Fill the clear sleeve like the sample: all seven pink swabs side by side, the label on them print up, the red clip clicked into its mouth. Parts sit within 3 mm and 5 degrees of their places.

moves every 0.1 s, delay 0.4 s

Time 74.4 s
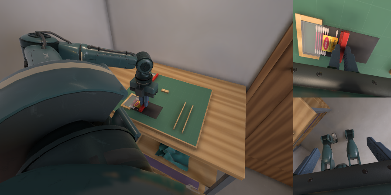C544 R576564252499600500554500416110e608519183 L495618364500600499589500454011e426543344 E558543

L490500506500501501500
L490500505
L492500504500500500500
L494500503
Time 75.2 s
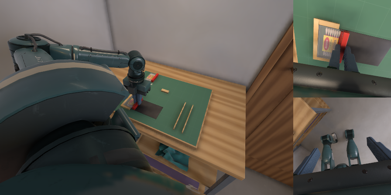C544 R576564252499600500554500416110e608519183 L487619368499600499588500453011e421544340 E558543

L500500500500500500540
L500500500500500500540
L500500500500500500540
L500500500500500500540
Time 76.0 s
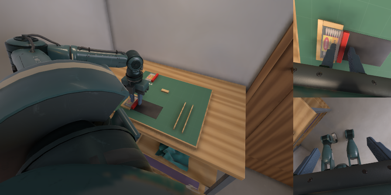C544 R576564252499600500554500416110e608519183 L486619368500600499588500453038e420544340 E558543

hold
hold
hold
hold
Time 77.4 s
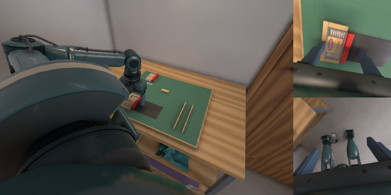C544 R576564252499600500554501416110e608519183 L483618370500600499588500453079e418545338 E558543

L495504503
L498506501
L499506500
hold
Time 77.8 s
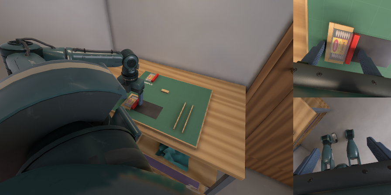C544 R576564252499600500554500416110e608519183 L481619371500600499588500453079e417546337 E558543

L500501500
hold
hold
L500500500500500500460
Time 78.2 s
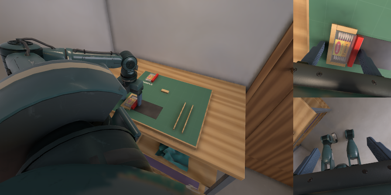C544 R576564252499600500554501416110e608519183 L480621372499600499588500453079e417545337 E558543

L500500500500500500460
L500500500500500500460
L500500500500500500460
L499500500500500500460
L500500500500500500460
L500500500500500500460
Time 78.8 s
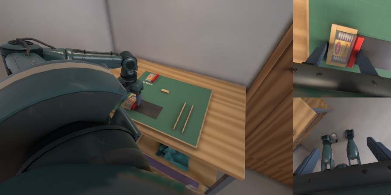C544 R576564252499600500554501416110e608519183 L480621372500600499588500453064e418545337 E558543

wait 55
L500500500500500500510
hold
hold
hold
L500499500
L501495500
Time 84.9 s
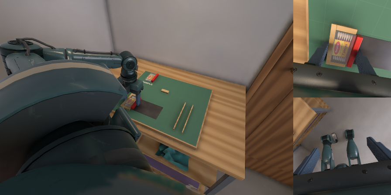C544 R576564252499600500554500416110e608519183 L480621372500600499588500453063e417545337 E558543

L503492499
L508494495
L512498493
L513500493
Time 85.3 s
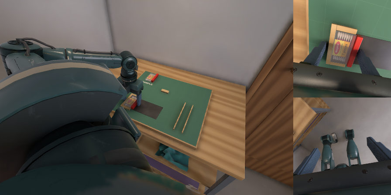C544 R576564252499600500554500416110e608519183 L480620372500600499588500453073e417545337 E558543

L511500494
L506500496
hold
hold
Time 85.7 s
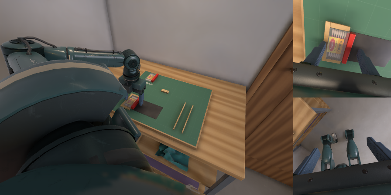C544 R576564252499600500554500416110e608519183 L484619370500600499588500453073e419545339 E558543

L500500501500500500497
hold
L500500500500500500497
hold
L500500500500500500497
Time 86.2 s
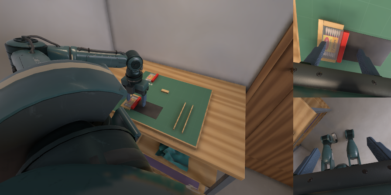C544 R576564252499600500554500416110e608519183 L486619368500600499588500453073e420545339 E558543

hold
L500500500500500500497
hold
L500500500500500500497
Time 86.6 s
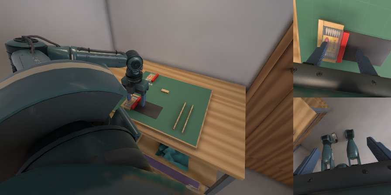C544 R576564252499600500554500416110e608519183 L486619369500600499588500453064e420545339 E558543

hold
L500500500500500500497
hold
L500500500500500500497
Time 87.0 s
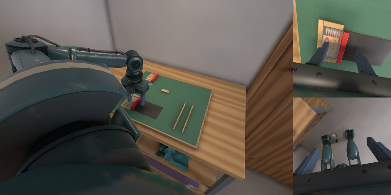C544 R576564252499600500554500416110e608519183 L486619369500600499588500453058e420545339 E558543

hold
L500500500500500500497
hold
L500500500500500500497
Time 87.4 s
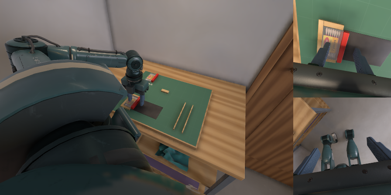C544 R576564252499600500554500416110e608519183 L486619369500600499588500453052e420545339 E558543

hold
L500500500500500500497
hold
L500500500500500500497
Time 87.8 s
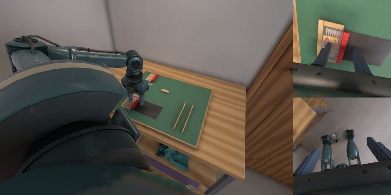C544 R576564252499600500554500416110e608519183 L486619369500600499588500453046e420545339 E558543

hold
L500500500500500500497
hold
L500500500500500500497
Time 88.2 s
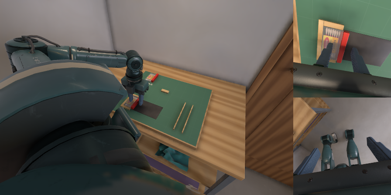C544 R576564252499600500554500416110e608519183 L486619369500600499588500453040e420545339 E558543

hold
L500500500500500500497
hold
L500500500500500500497
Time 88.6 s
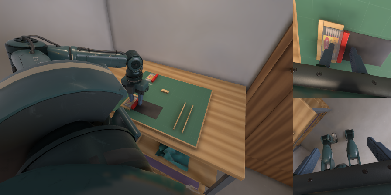C544 R576564252499600500554500416110e608519183 L486619369500600499588500453037e420545339 E558543

hold
L500500500500500500497
hold
L500500500500500500497
